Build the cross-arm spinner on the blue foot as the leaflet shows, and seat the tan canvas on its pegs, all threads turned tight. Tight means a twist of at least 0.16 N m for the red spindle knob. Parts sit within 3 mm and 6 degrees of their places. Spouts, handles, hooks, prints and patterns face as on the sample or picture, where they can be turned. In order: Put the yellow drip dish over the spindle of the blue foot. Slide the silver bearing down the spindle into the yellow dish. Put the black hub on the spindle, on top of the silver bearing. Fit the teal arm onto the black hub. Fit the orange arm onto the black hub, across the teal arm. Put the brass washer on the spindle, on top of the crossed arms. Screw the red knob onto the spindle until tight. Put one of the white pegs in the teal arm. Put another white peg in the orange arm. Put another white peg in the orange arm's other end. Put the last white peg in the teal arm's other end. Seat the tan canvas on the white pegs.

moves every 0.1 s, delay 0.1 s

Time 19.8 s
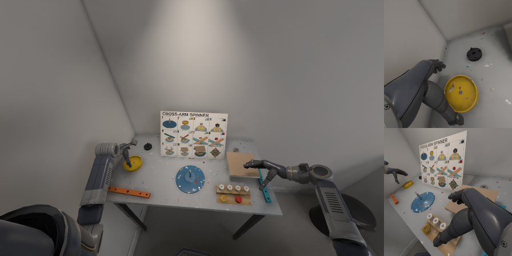C541 R573644328422559478473500596096t515488623i521606624m504606625r487607622l472604602e602622240 L407659366509599505544500410096t515522618i521385619m504384620r487384616l471387595e419630265

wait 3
L499499498
R499499498
hold
hold
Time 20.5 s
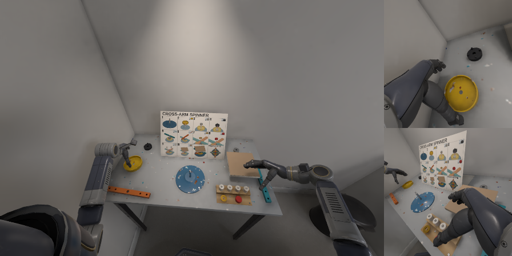C541 R573644327422559478473500596096t515488623i521606624m504606625r487607622l472604602e601622240 L406659366509599505544500410096t515522618i521385619m504384620r487384616l471387595e419630265

R500500499
L501501499
L501509500
L501518500
L501526500
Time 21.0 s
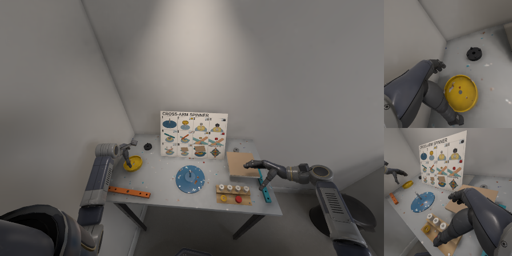C541 R573644327422559478473500596096t515488623i521606624m504606625r487607622l472604602e601622240 L407662366509599505543500410096t515522618i521385619m504384620r487384616l471387595e420631264

L501529500
L501525500
L501517500t500496503i500504503m500505503r500504503l500506505
L501509499t500495503i500505503r500505503
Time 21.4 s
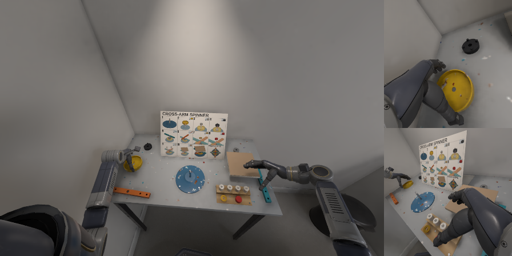C541 R573644327422559478473500596096t515488623i521606624m504606625r487607622l472604602e601622240 L407673367509599505543500410096t515522618i521385619m504384620r487384616l471387595e423632263

L500503499t500494503i500506503m500505503r500506503l501506505
Lt500493503i500506503m500505503r500506503l501505503
Lm500505502r500505502l500504503
Li500504502m500506501r500504502l500503502
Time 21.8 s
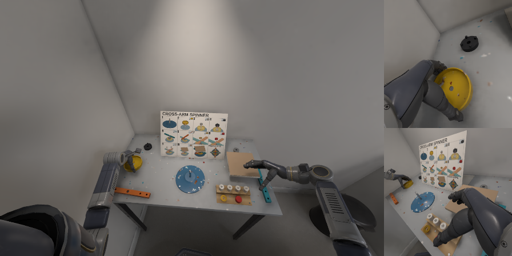C541 R573644327422559478473500596096t515488623i521606624m504606625r487607622l472604602e601622240 L407675367509599505543500410096t515515622i521391623m504391624r487391621l472395602e423633263

L500500499t500502499i500500499m500501500r500504501
Lt500493502i500503501m500501500r500504500l500502501
Lt500485504i500506502m500502501
Lt500480505i500509503m500505501
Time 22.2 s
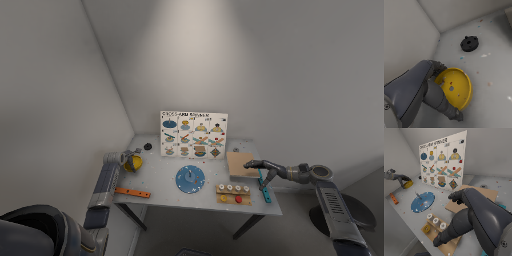C541 R573644327422559478473500596096t515488623i521606624m504606625r487607622l472604602e601622240 L407675367509599505543500410096t515514622i521392623m504393625r488397622l472398604e423633263

Lt500482504m500506501
L500499499i499510503m500507501e496498501
L501492499
L504483498t500484503i499511503
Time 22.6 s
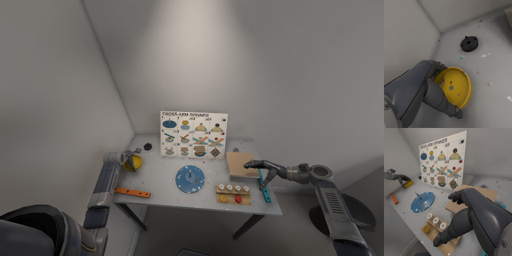C541 R573644328422559478473500596096t515488623i521606624m504606625r487607622l472604602e601622240 L407674367509599504544500410096t515512623i521392623m504392625r488397621l472398604e422632263

L516474495
L529469491
L537466489
L539466489
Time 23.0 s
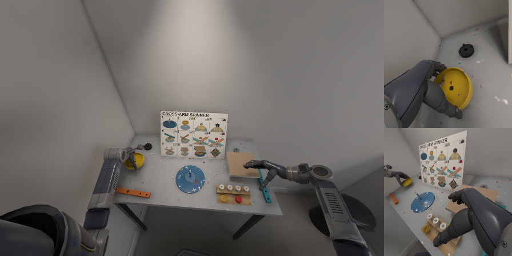C541 R573644327422559478473500596096t515488623i521606624m504606625r487607622l472604602e601622240 L417663364509599505544501410096t515512623i521392623m504393625r488397621l472398604e425633262

L541469488e502500505
L544472488
L546478487
L549484486
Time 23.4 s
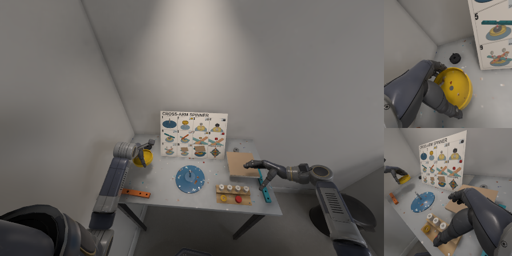C541 R573644327422559478473500596096t515488623i521606624m504606625r487607622l472604602e601622240 L435649359509599505544501410096t515512623i521392623m504393625r488397621l472398604e427634264

L550490486
L551496486e507499509
L550500486e507499510
L547501486e508499512
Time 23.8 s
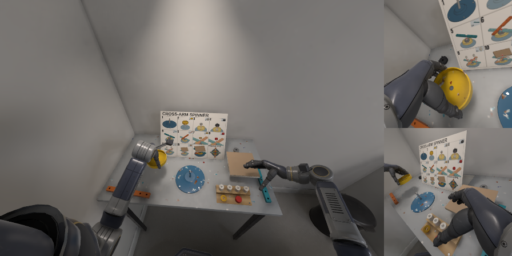C541 R573644327422559478473500596096t515488623i521606624m504606625r487607622l472604602e601622240 L458646354509599505544501410096t515512623i521392623m504393625r488397621l472398604e431634268

L546503486
L545504487
L543505488
L541505488
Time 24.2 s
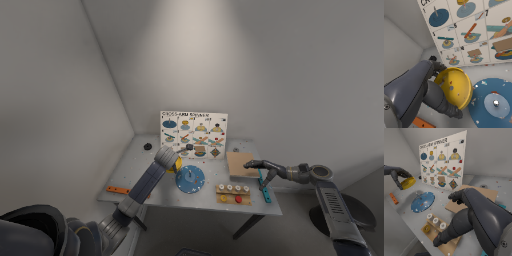C541 R573644327422559478473500596096t515488623i521606624m504606625r487607622l472604602e601622240 L478648348509599505544501410096t515512623i521392623m504393625r488397621l472398604e436634273

L538506489
L534506490e511494517
L526504492
L517502495
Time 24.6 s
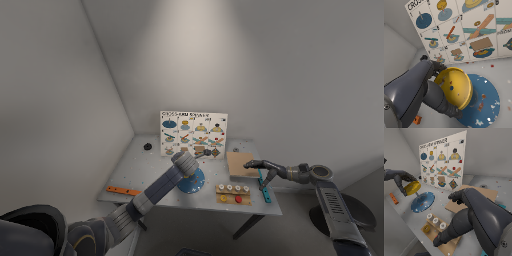C541 R573644327422559478473500596096t515488623i521606624m504606625r487607622l472604602e601622240 L495650344509599505544501410096t515512623i521392623m504393625r488397621l472398604e441632280

L508501497
R499499499
hold
hold
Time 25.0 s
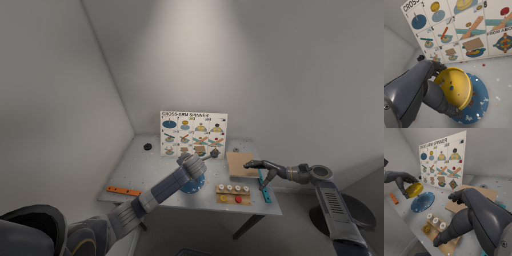C541 R573644327422559478473500596096t515488623i521606624m504606625r487607622l472604602e601622240 L498651343509599505544501410096t515512623i521392623m504393625r488397621l472398604e442631281

hold
hold
L498500499
hold
hold
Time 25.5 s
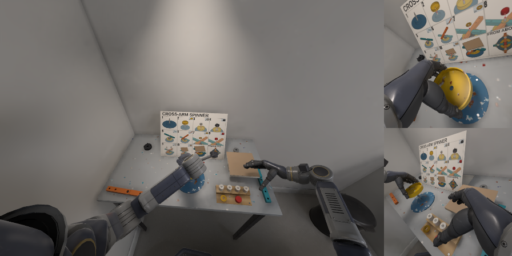C541 R573644327422559478473500596096t515488623i521606624m504606625r487607622l472604602e601622240 L498651343509599505544500410096t515512623i521392623m504393625r488397621l472398604e441632280

hold
L498503499
L498508499
L498511499
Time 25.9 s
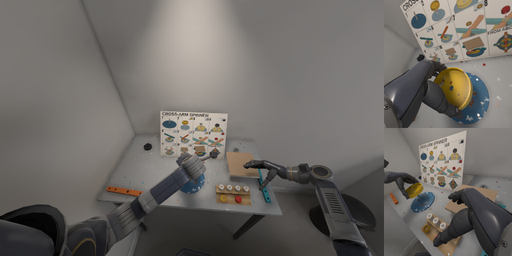C541 R573644327422559478473500596096t515488623i521606624m504606625r487607622l472604602e601622240 L498653343509599505543500410096t515512623i521392623m504393625r488397621l472398604e441632279

L498512499
L499515499
L499518499
L499521500
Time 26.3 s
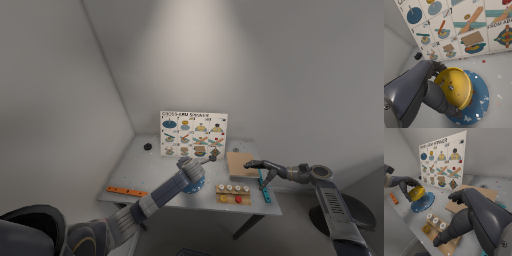C541 R573644327422559478473500596096t515488623i521606624m504606625r487607622l472604602e601622240 L497660343509599505543500410096t515512623i521392623m504393625r488397621l472398604e441634275

L499522500
L499519499
L499514499e498501497
L499508499
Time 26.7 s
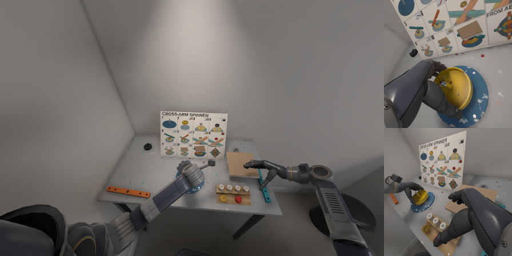C541 R573644327422559478473500596096t515488623i521606624m504606625r487607622l472604602e601622240 L497668343509599505543500410096t515512623i521392623m504393625r488397621l472398604e441635272

hold
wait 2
Lt500492502i499505502m501503501
L499498499t500501500i500501500m500501500
Lt500501500i500499499m500499499r500498500l500498499
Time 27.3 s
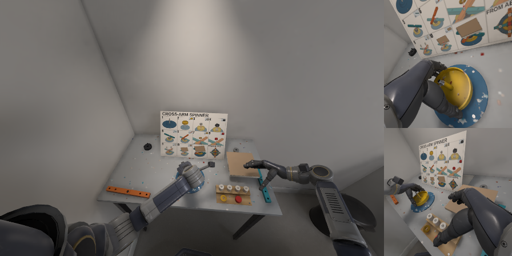C541 R573644327422559478473500596096t515488623i521606624m504606625r487607622l472604602e601622240 L497669343509599505544500410096t515514622i521392623m504392625r488397621l472398604e441635272

Lt500502499i500497498m500497498r500497500l500497498
Lt500502499i500496497m500495497r500495500l500496497
Lt500506497i500492495m500492495r500490496l500493495
Lt500508495r500490495l500491494
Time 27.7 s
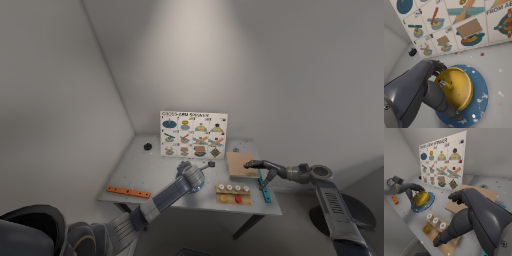C541 R573644327422559478473500596096t515488623i521606624m504606625r487607622l472604602e601622240 L497669343509599505544500410096t515516621i521389620m504388622r487393621l472395601e441635272

Rm500497500 Lt500505497i500497499m500498499l500495496
Ri498500500m500480498r500487501l500497502 Li500501501l500498498
Ri496500500m500453483r500460494l502476507 Lt501500500
Ri495500500m502445459r502440468l506444494 Lt500499500
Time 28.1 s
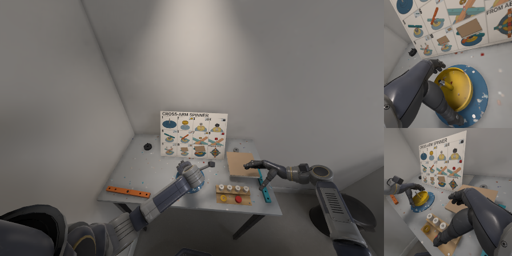C541 R573644327422559478473500596090t515488623i519606624m504581621r487588622l472596606e601622240 L497669343509599505544500410096t515522618i521385618m504385620r487384616l472388596e441635272

Rm503462455r503451451l507440465 Lt500499500
Ri498500500m502486469r503477455l504464454
Rl501493468
Rm500500496r500500492l500501486
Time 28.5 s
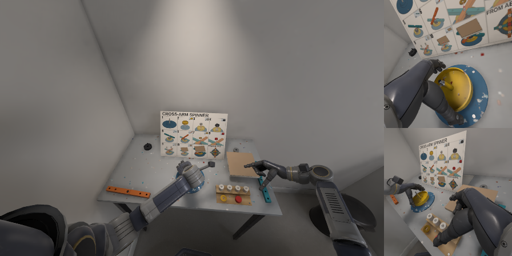C541 R573644327422559478473500596072t515488623i515605624m506544576r490540569l478538565e601622240 L497669343509599505544500410096t515521618i521385619m504385620r487384616l472388596e441635272

Rt500501500i500498500r500501497l501501495
R500500505501502499500t500510501i500490501 L499493499
R501502513501505497500t500514501i500487501r500500499 L499483499t500499500i500502501m500502501r500502501l500503503
R503504524501508495500t500515501i500485501 L491476498501502497500t500491505i500510506m500510505r500511505l500510507
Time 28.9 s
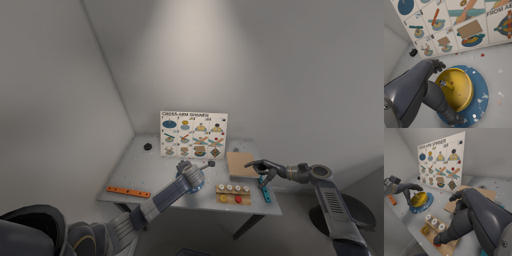C541 R573644330422560480475500597062t515494624i515598625m506544575r490540566l479539560e601622240 L497667343509599505544500410096t515521618i521385619m504385620r487384616l472388596e441635272

R505505535501511493500t500513500i500486500 L480474496503505492500t500489506i500511506m500512505r500513505l501511507
R505504541501514492500t500513500i500487500 L471476495504508488500i500513505m500512503r500511503l501509506
R505503544501515491500t500513500i500489500e504491519 L466479494505510486500t500492503i500505502m500503501r500508501l500505503
R506504545501516490500t500507500m500500499r500500499l500500499e505489521 L464480494505510485500t500497501i500503501m500505500
